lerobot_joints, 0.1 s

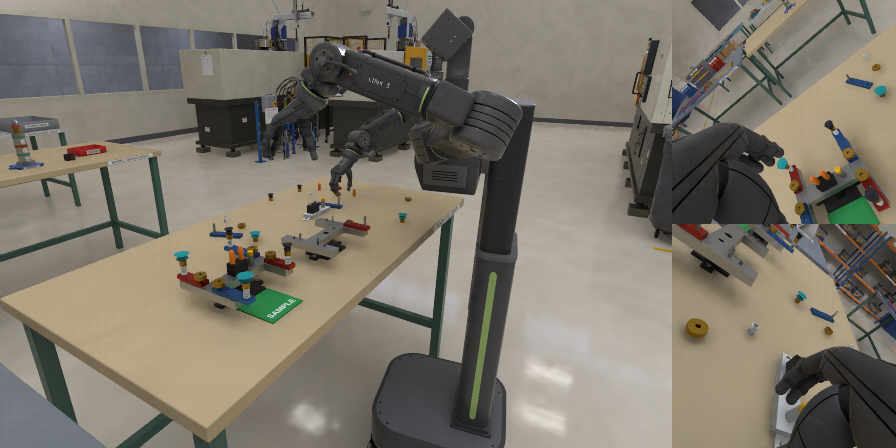R joints 103 61 -123 118 94 -31 -11, 448 -169 85, -2 2 -100, 49 87 1, 47, tips 13 9 104, 20 69 105, 5 69 106, -8 34 55, -18 33 50. L joints 68 122 -43 118 111 -71 5, 317 472 350, 0 0 -100, -100 0 0, 81, tips 13 10 103, 18 -89 104, 3 -89 105, -11 -90 102, -24 -88 86. Torso joints 741. Base. Camera -84 1234 521, 35 -87 -36, -93 -37 0
{"right_j1.pos": 102.9, "right_j2.pos": 61.4, "right_j3.pos": -123.2, "right_j4.pos": 117.6, "right_j5.pos": 94.2, "right_j6.pos": -30.9, "right_j7.pos": -11.2, "right_grip.pos": 59, "right_thumb_x.pos": 12.5, "right_thumb_y.pos": 9.3, "right_thumb_z.pos": 104.1, "right_index_x.pos": 20.0, "right_index_y.pos": 69.3, "right_index_z.pos": 105.0, "right_middle_x.pos": 5.1, "right_middle_y.pos": 69.2, "right_middle_z.pos": 105.5, "right_ring_x.pos": -7.9, "right_ring_y.pos": 33.9, "right_ring_z.pos": 55.3, "right_little_x.pos": -17.9, "right_little_y.pos": 32.8, "right_little_z.pos": 50.0, "left_j1.pos": 67.6, "left_j2.pos": 121.9, "left_j3.pos": -43.0, "left_j4.pos": 118.1, "left_j5.pos": 111.3, "left_j6.pos": -71.0, "left_j7.pos": 5.1, "left_grip.pos": 100, "left_thumb_x.pos": 12.6, "left_thumb_y.pos": 10.3, "left_thumb_z.pos": 103.3, "left_index_x.pos": 17.8, "left_index_y.pos": -89.0, "left_index_z.pos": 104.3, "left_middle_x.pos": 3.3, "left_middle_y.pos": -89.5, "left_middle_z.pos": 105.3, "left_ring_x.pos": -10.6, "left_ring_y.pos": -90.1, "left_ring_z.pos": 102.1, "left_little_x.pos": -23.7, "left_little_y.pos": -87.8, "left_little_z.pos": 85.8, "t1.pos": 741.3, "forward.pos": 0.0, "left.pos": 0.0, "turn_left.pos": 0.0}

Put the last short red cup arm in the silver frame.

{"right_j1.pos": 100.0, "right_j2.pos": 66.4, "right_j3.pos": -120.6, "right_j4.pos": 109.0, "right_j5.pos": 104.0, "right_j6.pos": -33.7, "right_j7.pos": -25.3, "right_grip.pos": 59, "right_thumb_x.pos": 12.5, "right_thumb_y.pos": 9.1, "right_thumb_z.pos": 104.1, "right_index_x.pos": 19.9, "right_index_y.pos": 69.3, "right_index_z.pos": 105.0, "right_middle_x.pos": 5.1, "right_middle_y.pos": 68.9, "right_middle_z.pos": 105.5, "right_ring_x.pos": -7.9, "right_ring_y.pos": 34.0, "right_ring_z.pos": 54.9, "right_little_x.pos": -17.7, "right_little_y.pos": 32.8, "right_little_z.pos": 50.1, "left_j1.pos": 67.5, "left_j2.pos": 121.8, "left_j3.pos": -42.9, "left_j4.pos": 118.1, "left_j5.pos": 111.2, "left_j6.pos": -71.0, "left_j7.pos": 5.1, "left_grip.pos": 100, "left_thumb_x.pos": 12.6, "left_thumb_y.pos": 10.3, "left_thumb_z.pos": 103.3, "left_index_x.pos": 17.8, "left_index_y.pos": -89.0, "left_index_z.pos": 104.3, "left_middle_x.pos": 3.4, "left_middle_y.pos": -89.5, "left_middle_z.pos": 105.3, "left_ring_x.pos": -10.6, "left_ring_y.pos": -90.1, "left_ring_z.pos": 102.1, "left_little_x.pos": -23.7, "left_little_y.pos": -87.8, "left_little_z.pos": 85.8, "t1.pos": 741.3, "forward.pos": 0.1, "left.pos": 0.0, "turn_left.pos": 0.0}
